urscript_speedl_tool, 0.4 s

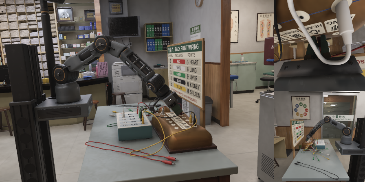R 195 291 1054, 58 82 2, -3 0 100, 11. Base. Camera 390, -1 16 99, 100 6 0

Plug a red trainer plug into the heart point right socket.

speedl(in_tool([-0.004, -0.001, -0.006, 0.00, 0.00, 0.00]), a=5)
rq_move(255)
set_base([0.000, 0.000, 0.000])
